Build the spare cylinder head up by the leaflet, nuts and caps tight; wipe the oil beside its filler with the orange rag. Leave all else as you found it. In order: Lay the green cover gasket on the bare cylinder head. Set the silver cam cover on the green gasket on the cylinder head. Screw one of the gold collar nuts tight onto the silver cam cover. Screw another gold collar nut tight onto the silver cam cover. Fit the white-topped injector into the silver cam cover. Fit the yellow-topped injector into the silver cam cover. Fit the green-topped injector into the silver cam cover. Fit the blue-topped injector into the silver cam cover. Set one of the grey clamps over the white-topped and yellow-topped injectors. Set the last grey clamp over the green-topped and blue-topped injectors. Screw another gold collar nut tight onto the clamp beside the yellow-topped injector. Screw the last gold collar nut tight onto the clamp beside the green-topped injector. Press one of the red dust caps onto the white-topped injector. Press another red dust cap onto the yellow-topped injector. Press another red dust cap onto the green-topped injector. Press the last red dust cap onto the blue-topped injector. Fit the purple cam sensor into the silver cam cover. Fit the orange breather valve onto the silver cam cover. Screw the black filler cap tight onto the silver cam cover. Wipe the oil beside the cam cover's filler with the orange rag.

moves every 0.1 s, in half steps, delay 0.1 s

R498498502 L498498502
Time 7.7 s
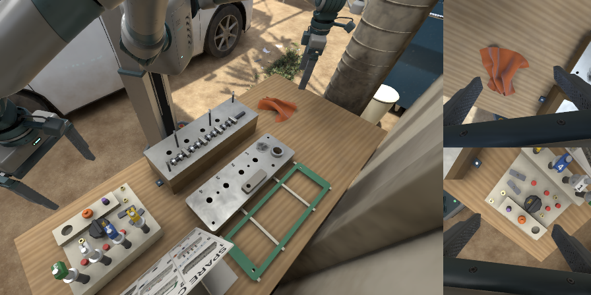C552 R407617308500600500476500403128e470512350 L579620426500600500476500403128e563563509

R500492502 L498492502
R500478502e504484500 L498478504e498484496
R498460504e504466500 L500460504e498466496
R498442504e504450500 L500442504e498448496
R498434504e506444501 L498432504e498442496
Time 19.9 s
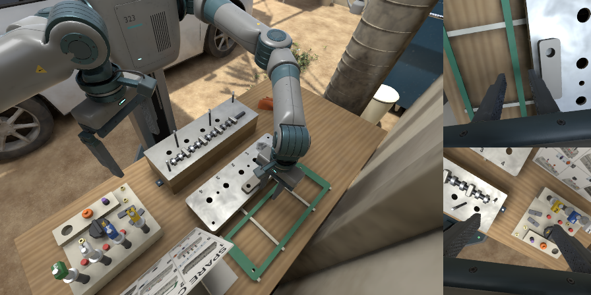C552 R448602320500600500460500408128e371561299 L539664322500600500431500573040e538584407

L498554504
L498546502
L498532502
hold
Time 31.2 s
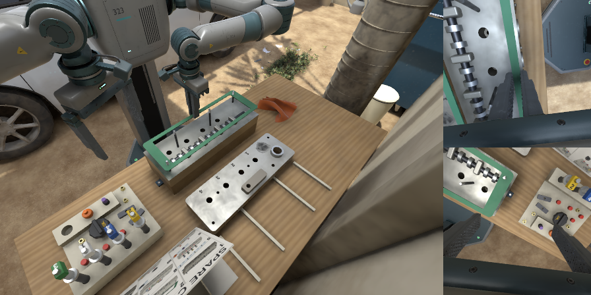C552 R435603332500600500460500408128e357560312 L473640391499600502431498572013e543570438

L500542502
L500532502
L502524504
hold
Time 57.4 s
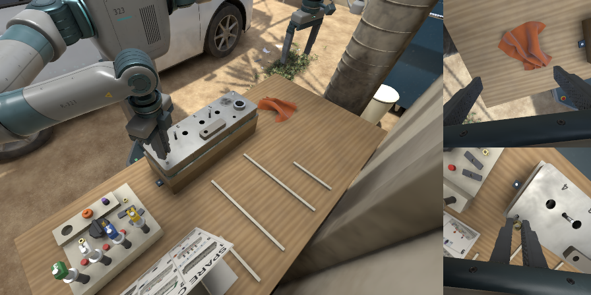C552 R457626335500600500531500595015e376571311 L576614453500600500417500445128e558560535

hold
hold
R496500500
hold
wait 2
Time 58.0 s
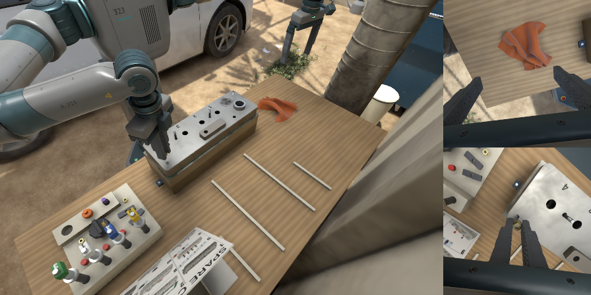C552 R457626335500600500532500595015e376571311 L576614453500600500417500445128e558560535

hold
R498516500
R500530500
R500540500
R500538500498500500500
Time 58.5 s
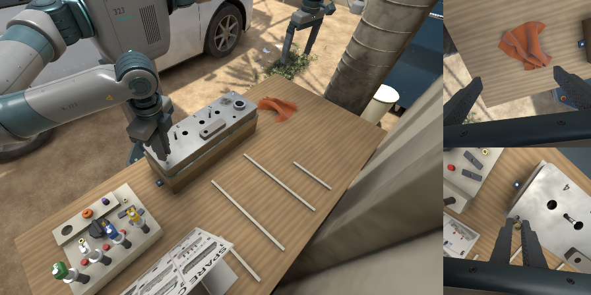C552 R457629335500600500532500595015e376573311 L576614453500600500417500445128e558560535

R498532500
R498526502
R498520502
R498518502
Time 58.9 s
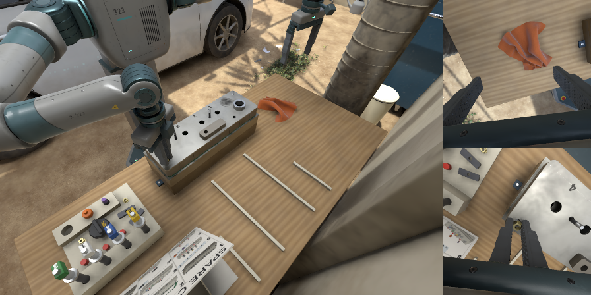C552 R457634335500600499532501595015e376575311 L576614453500600500417500445128e558560535

R498512502
hold
hold
hold
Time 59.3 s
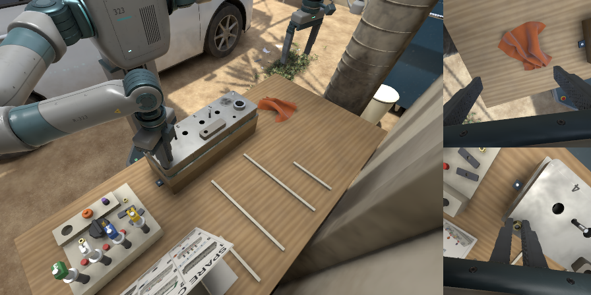C552 R457636335500600499532501595015e376576311 L576614453500600500417500445128e558560535

hold
hold
R498500502
R498502502
R498504502
hold
R498498500
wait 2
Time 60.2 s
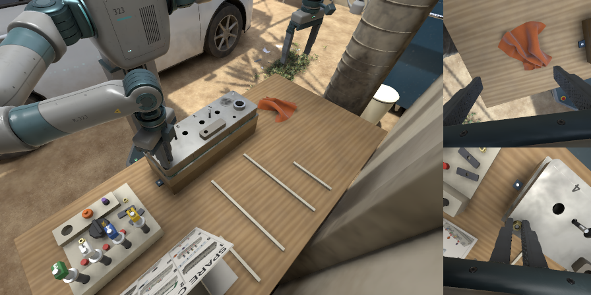C552 R457636335500600499531501595015e376576311 L576614453500600500417500445128e558560535

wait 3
R498498500500542500500
R498498500500586500500
R498498500500622500500
R498498500500636500500
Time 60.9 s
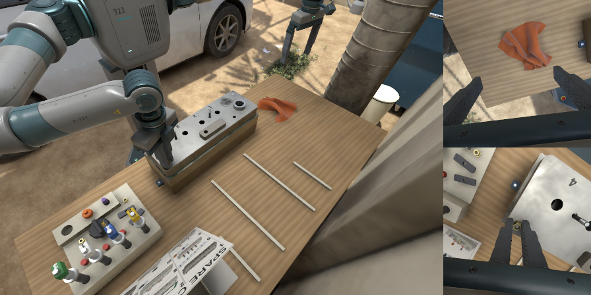C552 R457636335500600500556500583015e376577311 L576614453500600500417500445128e558560535

R496498500500640500500e502500500
R496498500500640500500
R496498500500640500500
R496498500500640502500
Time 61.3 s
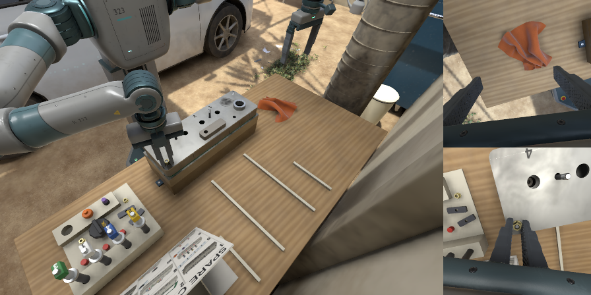C552 R457636335500600500598500520015e375577311 L576614453500600500417500445128e558560535

R496498500500640502500
R496498500500640502500
R496498502500640502500
R496498502500640502500e502500500
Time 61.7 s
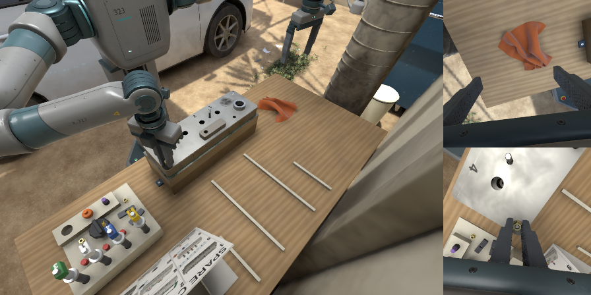C552 R457636335500600501584501445015e375579312 L576614453500600500417500445128e558560535

R496498502500640502500
R496498502500642502500
R496498502500642502500
R496498502500640500500
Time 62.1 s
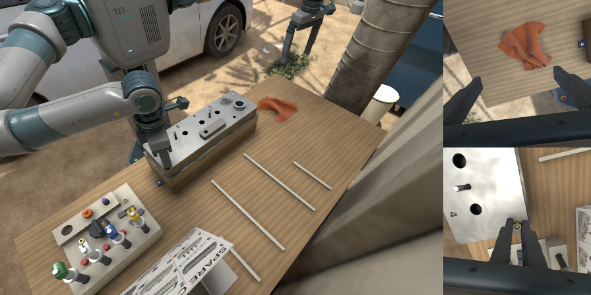C552 R457637335500600501520501402015e375579312 L576614453500600500417500445128e558560535

R496498504500640500500e500500500
R496498504500640500500
R496498504500640502500
R496498504500640502500
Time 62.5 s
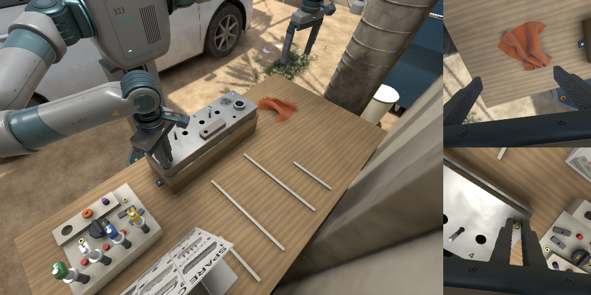C552 R457637335501600501445501417015e375579312 L576614453500600500417500445128e558560535

R498498504500640502500
R498498504500640500500
R498498504500640500500
R498498504502640500500e504504500
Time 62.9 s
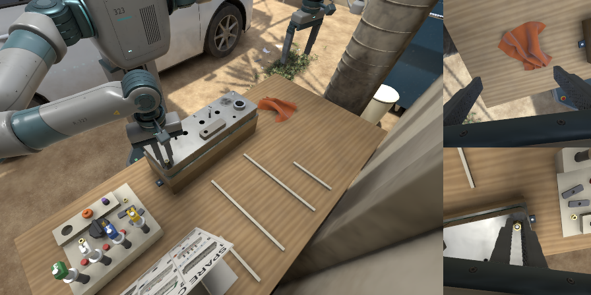C552 R457637335501600500402501480015e375580312 L576614453500600500417500445128e558560535

R498498502502640500500
R498498502500634500500
R498498502500598500500
hold
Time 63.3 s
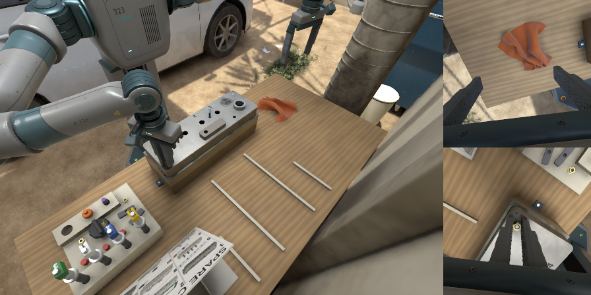C552 R457637335501600500416501554015e376581312 L576614453500600500417500445128e558560535

hold
hold
hold
hold
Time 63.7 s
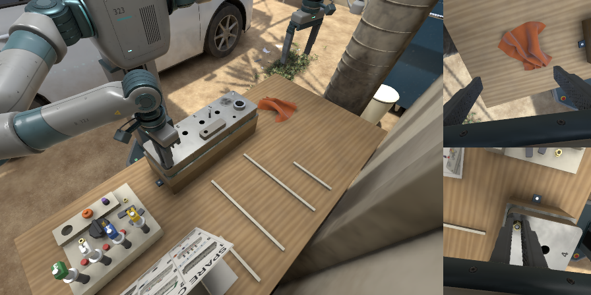C552 R457637335501600499425501566015e376581312 L576614453500600500417500445128e558560535

R498498504500500500510
R498498504500500500506
hold
hold
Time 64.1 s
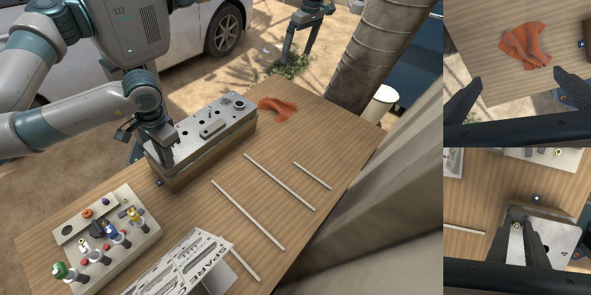C552 R457637335501600499425501566021e376581312 L576614453500600500417500445128e558560535

R498500500500476500500
R498500500502434500500
R498498500502392500500e498492498
R498498500500368500500
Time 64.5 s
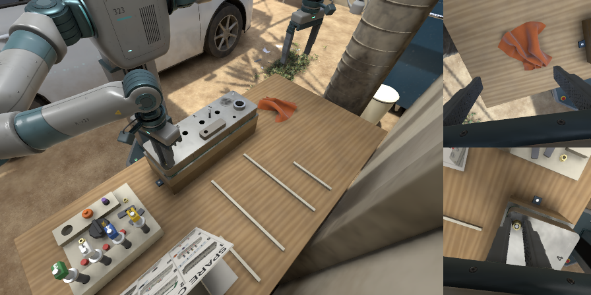C552 R457637335500600500410500543021e376581312 L576614453500600500417500445128e558560535

R498498500500360500500
R496498500500358500500
R496498500500358500500
R496498500500356500500e502494500
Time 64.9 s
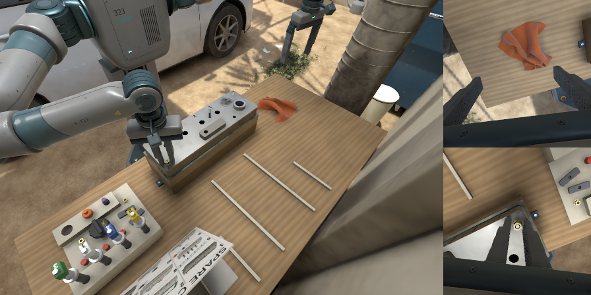C552 R457637335500600500406500466021e376580312 L576614453500600500417500445128e558561535

R498498500500356500500
R498498500500356500500
R498500500500356500500
R498500500500356500500
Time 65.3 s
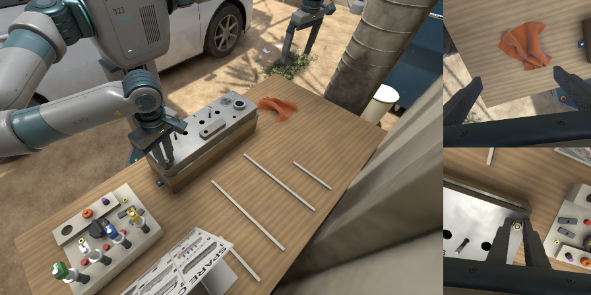C552 R457637335500600500460500409021e376579312 L576614453500600500417500445128e558560535

R498498500500356500500e504496500
R498498502500358498500
R498498502500358498500
R496500502500356500500
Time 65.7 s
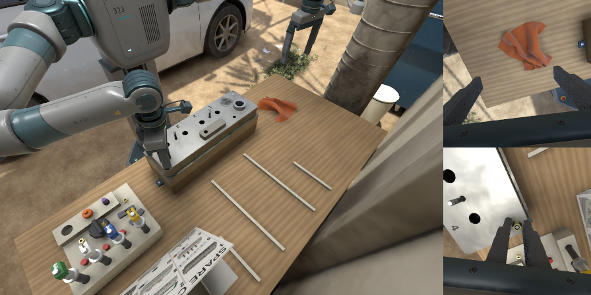C552 R457637335500600500538500407021e375579312 L576614453500600500417500445128e558559535

R496498500500356500500e500492498
R498498500500356500500
R498498500500356500500
R498498500500356500500
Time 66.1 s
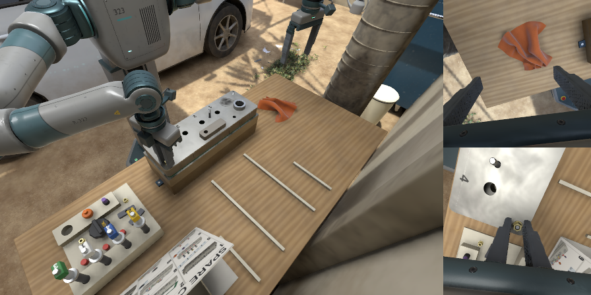C552 R457637335500600500593500463021e376578311 L576614453500600500417500445128e558560535

R498498502500356500500
R498498502500358498500e498496500
R498498502502358498500
R496498500500356498500
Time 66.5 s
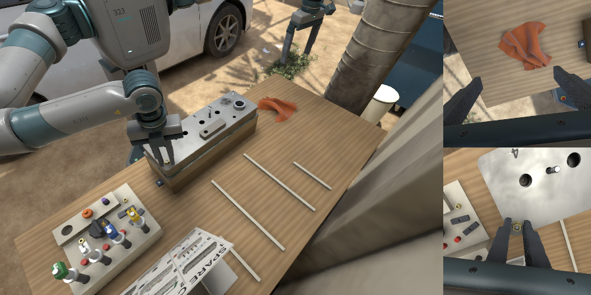C552 R457637335500600500591500541021e375577311 L576614453500600500417500445128e558560535

R496500500500356500500
R498500500500356500500
R498498500500380500500
R498498500500424500500
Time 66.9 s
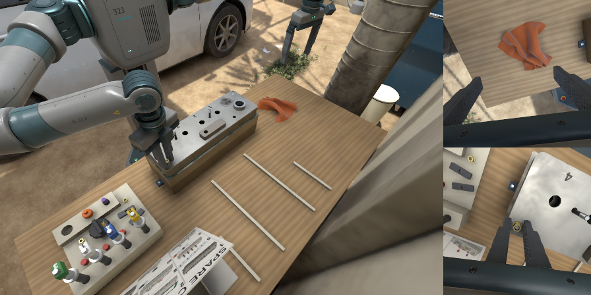C552 R457637335500600500535500594021e376577311 L576614453500600500417500445128e558560535

hold
hold
R498498502500498500479
hold
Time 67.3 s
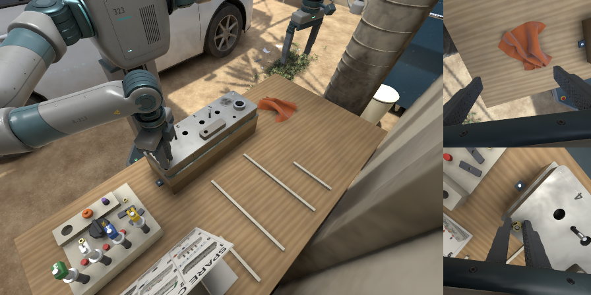C552 R457637335500600500520500598016e375577311 L576614453500600500417500445128e558560535

hold
hold
R498498502500524500500e502496500
R498498502500566500500
R498498502500606500500
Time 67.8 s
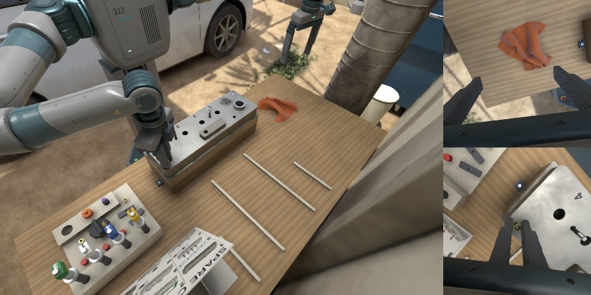C552 R457637335500600500526500597016e375577311 L576614453500600500417500445128e558559535

R498498502500632500500
R498498500500640500500e504504500
R498498500500642500500
R498498500500644500500
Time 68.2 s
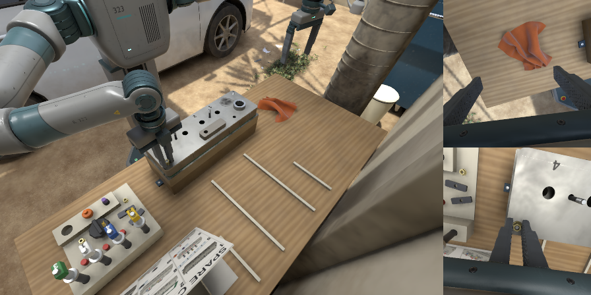C552 R457637335500600500583500556016e375577312 L576614453500600500417500445128e558560535

R498498500500644500500e504502500
R498498500500644500500
R496498500500644502500
R496498500500644502500
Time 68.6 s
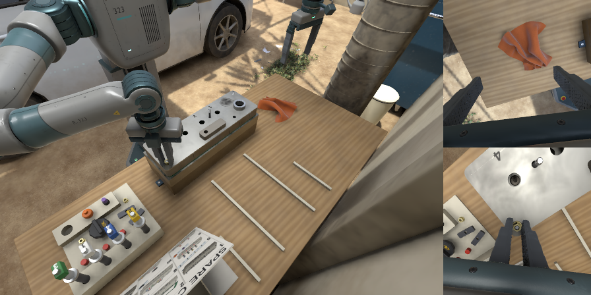C552 R457637335500600501598500480016e375578312 L576614453500600500417500445128e558560535

R496498500500644502500e506502501
R496498500500644502500
R496498500500644502500
R496498500500644502500
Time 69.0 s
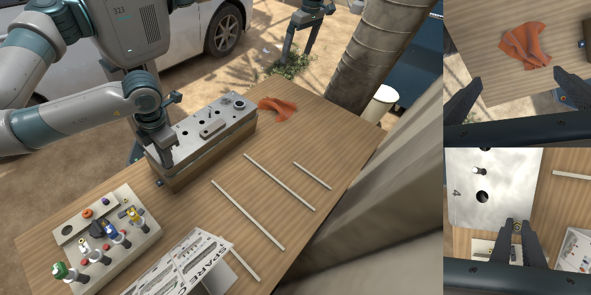C552 R457637335501600500553500415016e375579312 L576614453500600500417500445128e558560535

R496498502500644502500e506504501
R496498502500644502500
R496498502500644502500
R496498502500644500500e506504501
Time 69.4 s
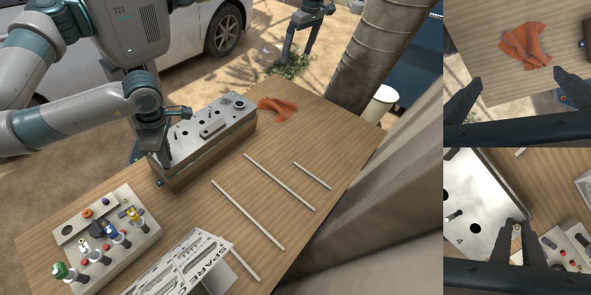C552 R457637335500600500475500403016e376579312 L576614453500600500417500445128e558560535

R496498502500644500500
R496498502500642500500
R496498502500642500500e504502500
R496498504500644500500
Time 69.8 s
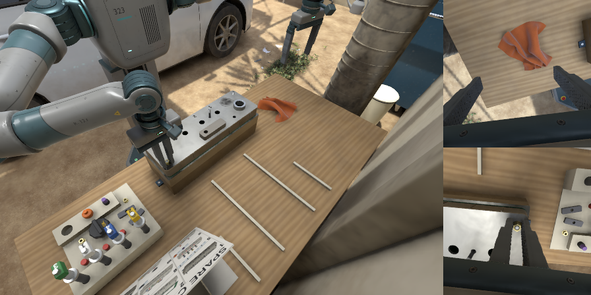C552 R457637335500600500413500451016e376580312 L576614453500600500417500445128e558560535

R496498504500644500500
R496498504502644500500
R496498504502644500500e502504500
R498498504502620500500
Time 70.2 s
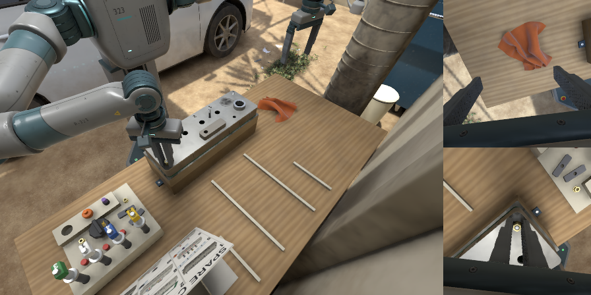C552 R457637335500600500404500529016e375581312 L576614453500600500417500445128e558560535

R498498504500576500500
R498498504500536500500
hold
hold
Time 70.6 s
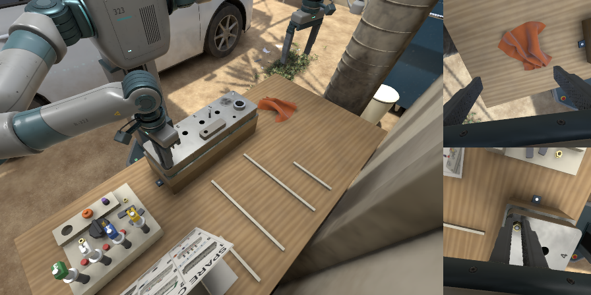C552 R457637335500600500425500566016e376581312 L576614453500600500417500445128e558560535

hold
R498498502502498500510
R498498504502498500505
R498498502
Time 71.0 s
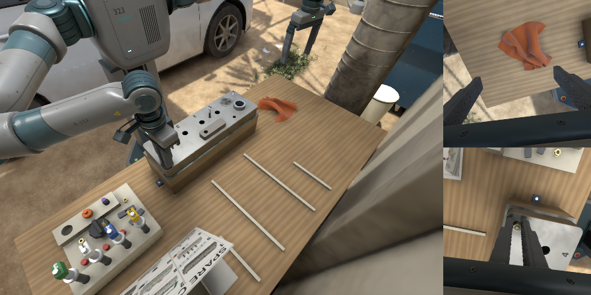C552 R457637335500600500426500567026e376581312 L576614453500600500417500445128e558560535

hold
R498500500500492500500
R498498500500456500500
R498498500500412500500
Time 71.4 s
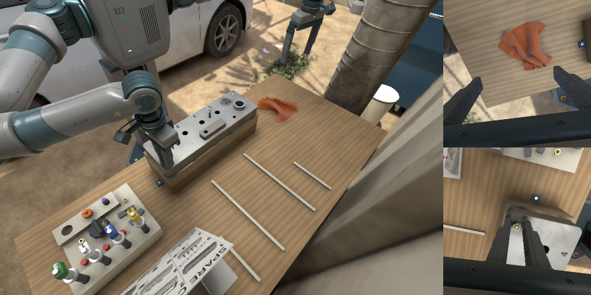C552 R457637335500600500424500565021e376581312 L576614453500600500417500445128e558560535

R498496502500378500500
R498496502500362498500
R498498502500358498500e504494500
R498498500500356498500
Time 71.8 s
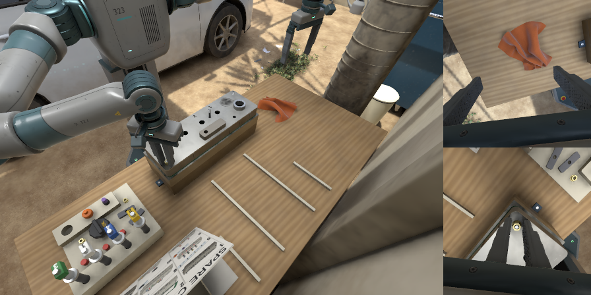C552 R457637335500600500400500506021e376581312 L576614453500600500417500445128e558560535

R498498500500356500500
R498498500500356500500
R498498500500358500500e502490498
R498498500500358500500
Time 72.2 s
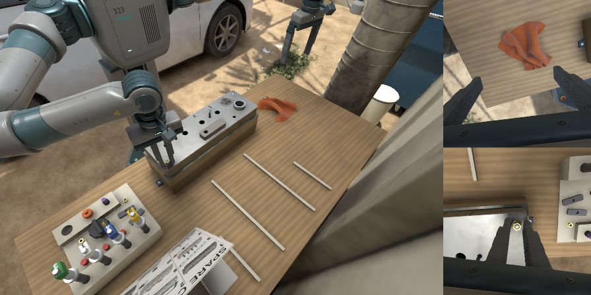C552 R457637335500600500427500432021e376579312 L576614453500600500417500445128e558560535

R498496500500358500500
R498496500500356498500
R498498502500356498500
R496498502500356498500
